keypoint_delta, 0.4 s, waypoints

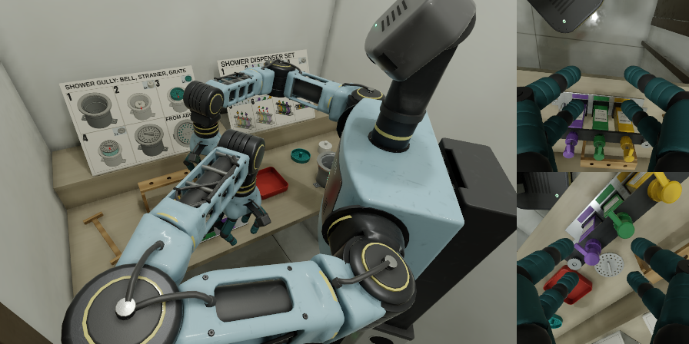R -103 516 572, 0 100 3, -97 -1 24, 50, tips 19 -33 131, 19 33 131, -19 32 131, -19 -33 131. L -13 519 387, 0 100 0, -82 0 -58, 38, tips 19 27 131, 19 -27 131, -19 -27 131, -19 27 131. Base. Camera 778, 4 66 75, 100 -6 0

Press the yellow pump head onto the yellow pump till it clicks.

R508495504506499493498501496t500500500i500500500m500500500r500501500 L499500500504501502497501497i500500500m500500500r500500500
